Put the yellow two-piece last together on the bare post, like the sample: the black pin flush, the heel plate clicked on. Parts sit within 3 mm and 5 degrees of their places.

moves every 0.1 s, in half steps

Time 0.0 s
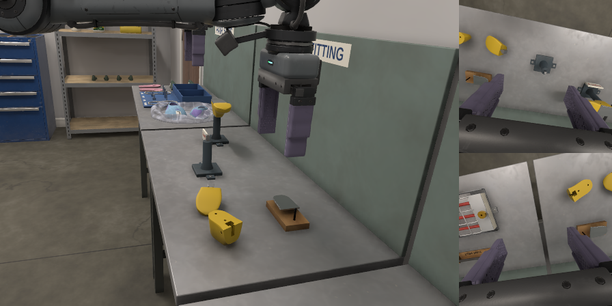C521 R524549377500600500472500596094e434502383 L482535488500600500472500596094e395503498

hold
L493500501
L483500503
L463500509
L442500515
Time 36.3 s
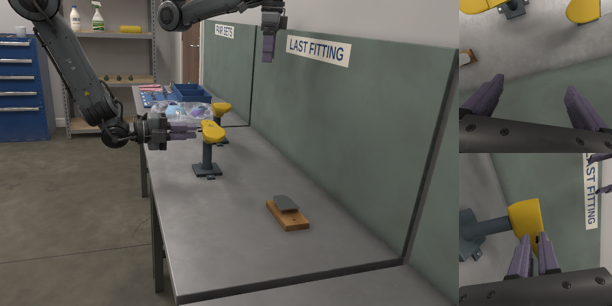C521 R483583494596503528504400496013e404499453 L534535525500600500518500598094e460508568

R500510504
R503510504
R509506504
R515502505
R515502505
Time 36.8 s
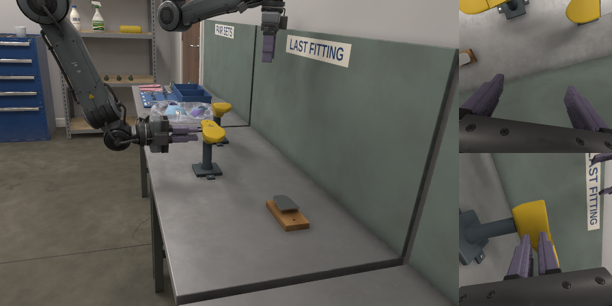C521 R485585496596503528504400496013e407501455 L534535525500600500518500598094e460508568

R514500504
R514500502
R516500503
R514500504
R509500504
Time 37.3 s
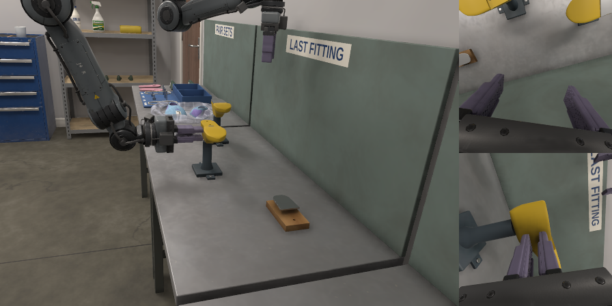C521 R488585496596503528504400496014e409501456 L534535525500600500518500598094e460508568

R509500504499500502500
hold
hold
R500500500
R489500495
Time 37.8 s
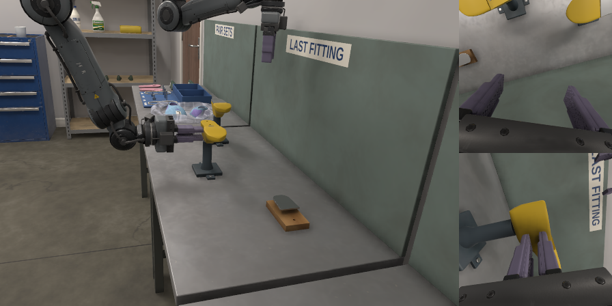C521 R488585496596503528504400496013e408501456 L534535525500600500518500598094e460508568

R477500474499500502500
R469500448497500507500
R481504418492498521500e441472439
R501506399489498537540e432460419
R523508391485500550540
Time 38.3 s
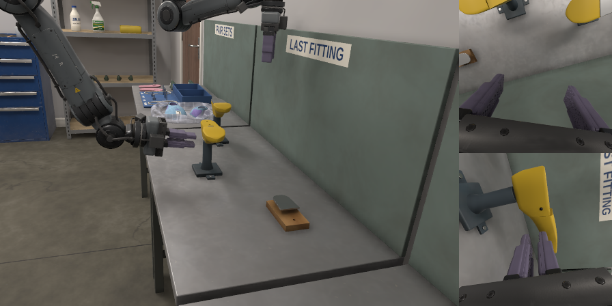C521 R484586480594520528520402502013e396495443 L534535525500600500518500598094e460508568

R537510394482500558540
R558512406480498561540
R576514419482498562538
R590516436482498562500
R595518450481498564500
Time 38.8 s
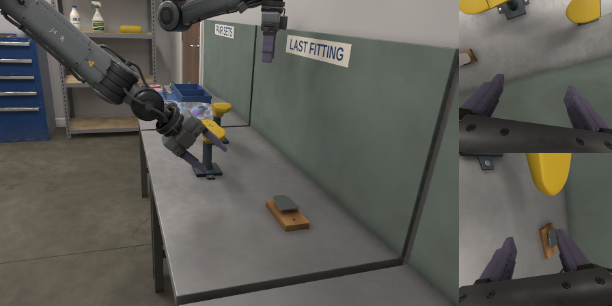C521 R502590455567572521569430517064e397493427 L534535525500600500518500598094e460508568

R597518464479498563500
R600518472480498561500
R600518476480500561500
R597518477481500559500
R586524486487498547500
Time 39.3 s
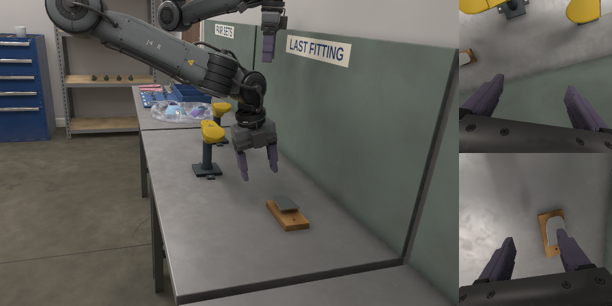C521 R529594447516599505595483526064e439506431 L534535525500600500518500598094e460508568

R573530490492498531500
R550536493496498518500
R535536497
R516530499
R504520500498500499500
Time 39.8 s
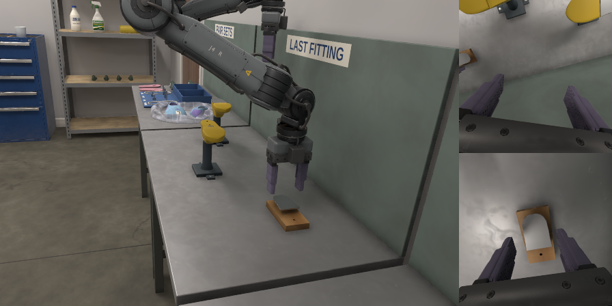C521 R543603445501600501596499528064e465503436 L534535525500600500518500598094e460508568

R498512499
hold
R501500498
hold
hold
R500506500
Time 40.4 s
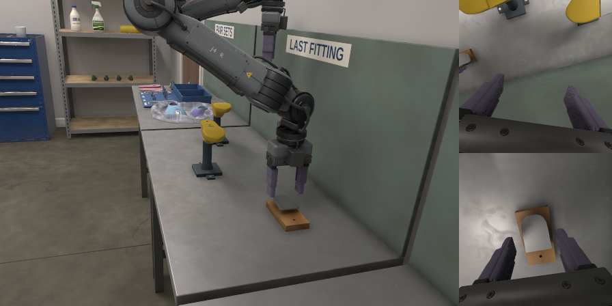C521 R542605445501600501596499528064e466503436 L534535525500600500518500598094e460508568

R500514500
R502522501499500502500
R500528500
R500524500
R500514500
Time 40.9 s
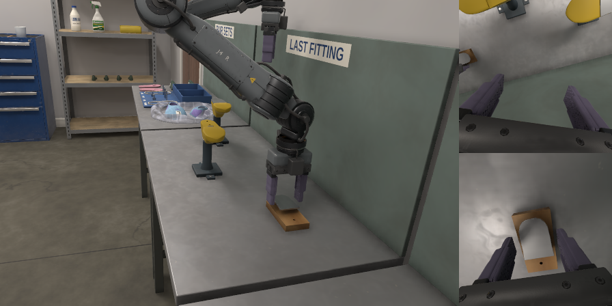C521 R543610445500600500596500528064e471501437 L534535525500600500518500598094e460508568

R500506500
hold
hold
R500500500500500500460
R500500500500502500460
R500500500500502500460
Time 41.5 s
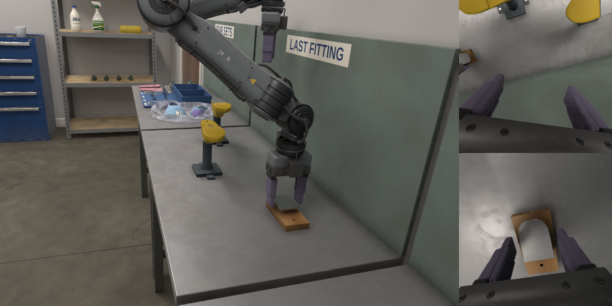C521 R543611445500600500596500527059e472501438 L534535525500600500518500598094e460508568

hold
R500500500500500500460
R500500500500498500490
R500500500500498500490
R500500500500500500490
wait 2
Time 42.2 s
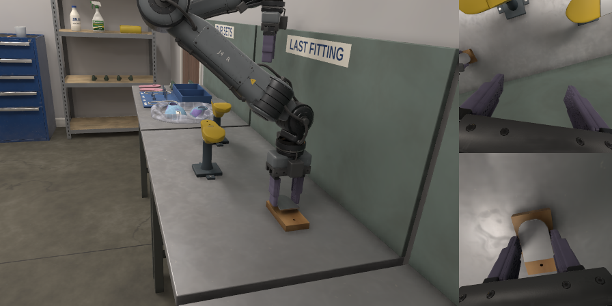C521 R543611445500600500596499528047e472501438 L534535525500600500518500598094e460508568

hold
hold
R499492502e499500493
R499482502e490502489
R500470500e480506491
R500458500e470510493
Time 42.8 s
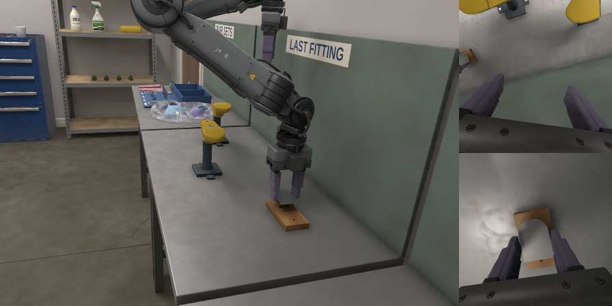C521 R542606445500600500596500528047e469502436 L534535525500600500518500598094e460508568

R495440506
R490424513501500503500
R476414528
R462412542501500503500
R446424558
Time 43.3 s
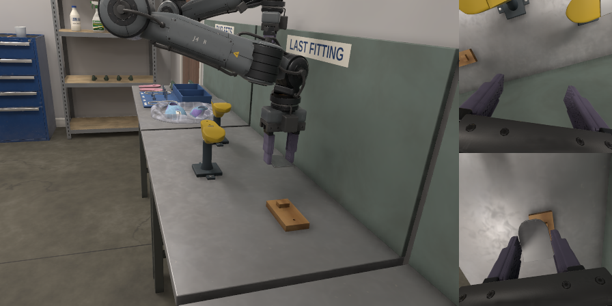C521 R536584452499600501596500527047e454506439 L534535525500600500518500598094e460508568

R436440569501500503500
R430454578503500504500
R428466583
R425476584501500503500
R425482584503500504500
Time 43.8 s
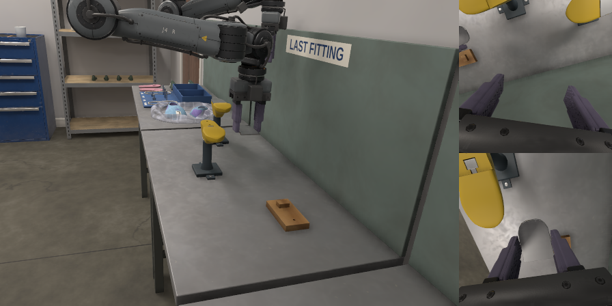C521 R516574474497600502596502528047e435507448 L534535525500600500518500598094e460508568

R426488582
R428494581
R435500571502500501500
R444502562
R456504550
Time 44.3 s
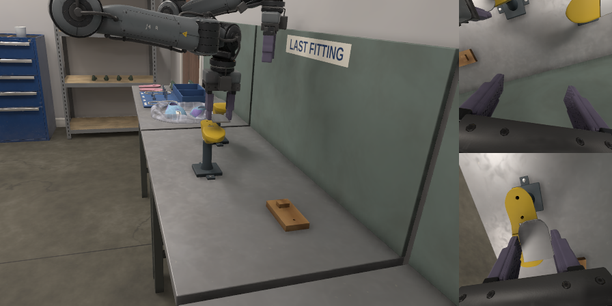C521 R498573494497600503596502527047e426506444 L534535525500600500518500598094e460508568

R466504539
R477504525
R486502516
hold
R499500502
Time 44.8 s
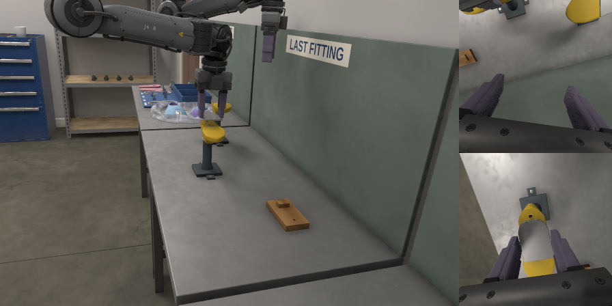C521 R494574499496600504596502527047e426506442 L534535525500600500518500598094e460508568

hold
hold
R499502502
R498504504
R497506505
R497508505
